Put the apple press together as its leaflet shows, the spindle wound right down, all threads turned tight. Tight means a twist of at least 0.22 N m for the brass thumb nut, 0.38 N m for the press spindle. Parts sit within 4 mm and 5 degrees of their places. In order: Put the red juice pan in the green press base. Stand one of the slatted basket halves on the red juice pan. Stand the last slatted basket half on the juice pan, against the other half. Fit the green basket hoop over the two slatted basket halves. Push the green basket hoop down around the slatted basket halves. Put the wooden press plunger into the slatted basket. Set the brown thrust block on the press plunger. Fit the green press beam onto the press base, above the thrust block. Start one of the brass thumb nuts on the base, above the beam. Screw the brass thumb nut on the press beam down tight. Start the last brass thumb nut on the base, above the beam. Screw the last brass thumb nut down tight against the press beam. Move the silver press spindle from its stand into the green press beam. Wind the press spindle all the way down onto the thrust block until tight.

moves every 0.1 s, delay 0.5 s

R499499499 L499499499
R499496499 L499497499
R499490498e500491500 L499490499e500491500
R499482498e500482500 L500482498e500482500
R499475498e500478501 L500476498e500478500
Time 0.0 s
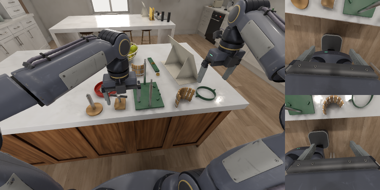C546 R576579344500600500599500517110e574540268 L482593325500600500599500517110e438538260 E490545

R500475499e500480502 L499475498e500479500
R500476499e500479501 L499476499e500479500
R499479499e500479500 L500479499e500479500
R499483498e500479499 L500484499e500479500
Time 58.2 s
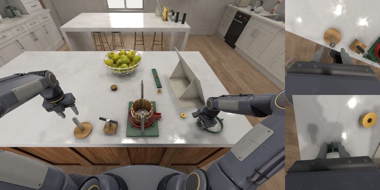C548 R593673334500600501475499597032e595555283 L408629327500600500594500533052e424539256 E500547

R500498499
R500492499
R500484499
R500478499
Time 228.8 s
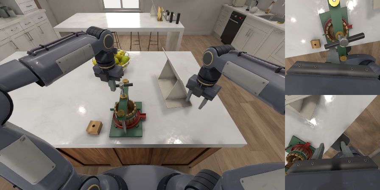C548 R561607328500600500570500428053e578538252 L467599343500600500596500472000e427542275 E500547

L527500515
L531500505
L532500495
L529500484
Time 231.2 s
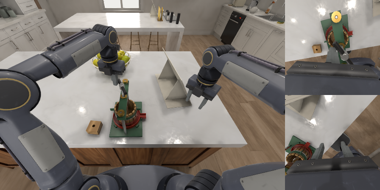C548 R561607328500600500570500428053e578538252 L468601356500600500596500472000e432547287 E500547

L508500468
L497500466
L487500469
L477500476
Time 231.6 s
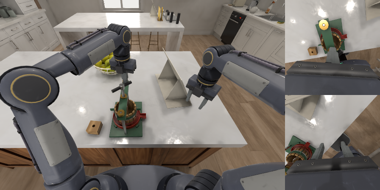C548 R561607328500600500570500429053e578538252 L481601357500600500596500472000e438548292 E500547

L471500484
L468500495
L468500505
L471500516
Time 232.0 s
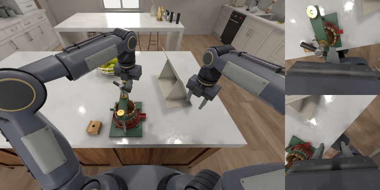C548 R561607328500600500570500429053e578538252 L485601345500600501596500472000e435544284 E500547

L478500524
L488500530
L499500531
L511500529
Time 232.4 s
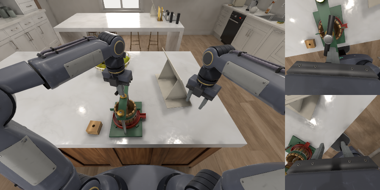C548 R561607328500600500570500429053e578538252 L475602339501600501596500471000e429542274 E500547

L520500524
L527500515
L531500505
L532500494
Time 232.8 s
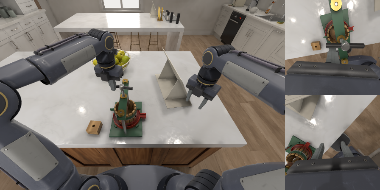C548 R561607328500600500570500429053e578538253 L466602348500600500596500472000e428544279 E500547

L530500484
L522500475
L514500472
L506499481
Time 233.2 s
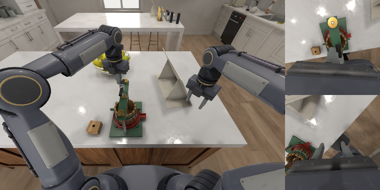C548 R561607328500600500570500428053e578538252 L473602359500600500596500472000e435548290 E500547

L502499492
hold
hold
hold
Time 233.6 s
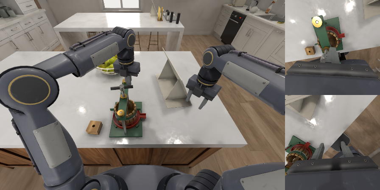C548 R561607328500600500570500429053e578538252 L485603353500600501596500472000e439547289 E500547

hold
hold
hold
hold
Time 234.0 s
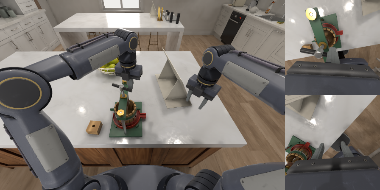C548 R561607328500600500570500429053e578538252 L487603349500600501596500472000e438545287 E500547

L494500485
L489500473
L484500473
L483500481
L483500488
L485500493
L491499496
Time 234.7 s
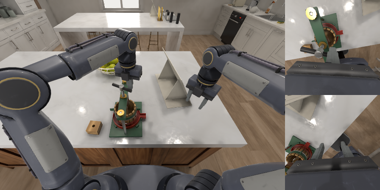C548 R561607328500600500570500429053e578538252 L486603347500600501596500472000e436544285 E500547

L496498498
L501493499
L502487500
L502482501
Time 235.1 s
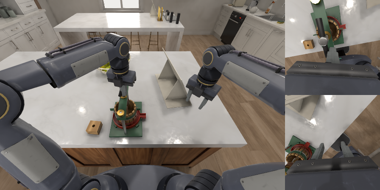C548 R561607328500600500570500429053e578538252 L479603339500600501596500472000e431542276 E500547

L500480504500500500540
L498484512500500500540
L496489519500500500540
L494493521500500500540e503507519
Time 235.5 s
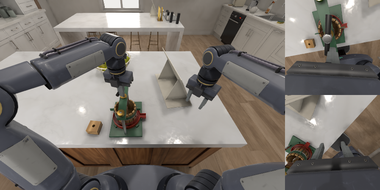C548 R561607328500600500570500428053e578538252 L477602338500600500596500472000e430541275 E500547

L495497518500500500540
L497499509500500500538
L499499502
hold
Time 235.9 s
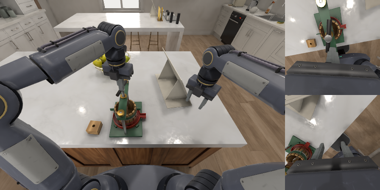C548 R561607328500600500570500429053e578538252 L477595341500600500596500472000e432542277 E500547

hold
hold
hold
hold
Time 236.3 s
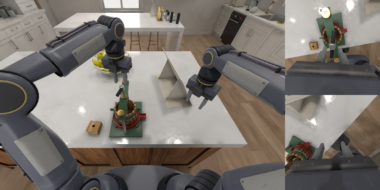C548 R561607328500600500570500428053e578538252 L476593349500600500596500472043e433544283 E500547

hold
hold
L500499498
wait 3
L500507499
L500515499
L499520499
L499521499
L499517499
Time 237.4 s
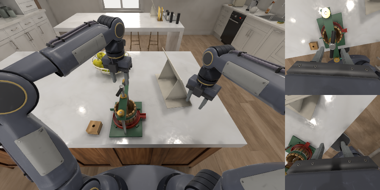C548 R561607328500600500570500429053e578538252 L476593349500600500596500472052e433544283 E500547

L500512499
L500505499501501500500
hold
hold
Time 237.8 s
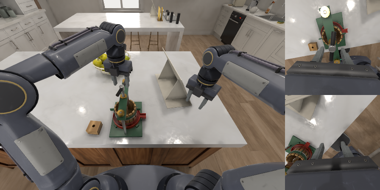C548 R561607328500600500570500429053e578538252 L476599349500600500596500472052e433544283 E500547

L500499499500500500460
L500499499500500500460
L500499499500500500460
hold
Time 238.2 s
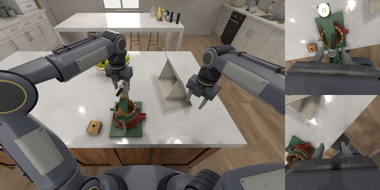C548 R561607328500600500570500429053e578538252 L476604349500600500596500471052e432545283 E500547

hold
L500500499500500500460
L500500499500500500471
hold
hold
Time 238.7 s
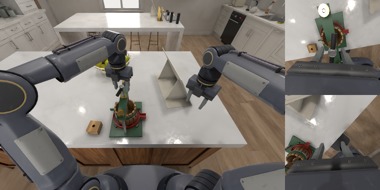C548 R561607328500600500570500429053e578538252 L476604349500600500596500471050e432545283 E500547

hold
L500500499500523500500
L500500499500546500500
L500500499500555500500
L500500499500553500500
L499500499500546500500
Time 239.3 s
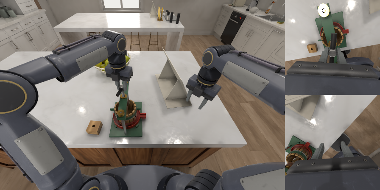C548 R561607328500600500570500429053e578538252 L476604349500600500596500471025e432545284 E500547

L499500498500539500500
L499500499500535500500
L499500499500532500500
L500500499501521500500
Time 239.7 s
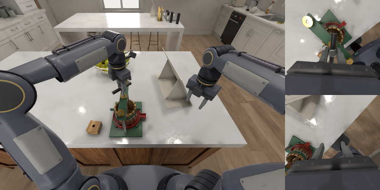C548 R561607328500600500570500429053e578538252 L476604349500600500560500420025e430546285 E500547

hold
hold
L500500499500502500521
hold
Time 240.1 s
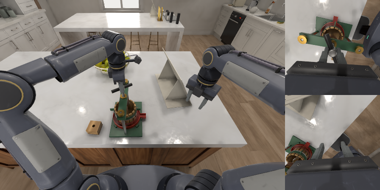C548 R561607328500600500570500429053e578538252 L476604349501600500507500400025e428547286 E500547

hold
hold
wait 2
L499497499
L499488498
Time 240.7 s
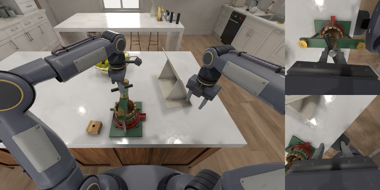C548 R561607328500600500570500429053e578538252 L476604349500600500497500400025e428547287 E500547

L498477498501499500500
L492466495501495500500
L482459491500489500500
L468470484500482500500
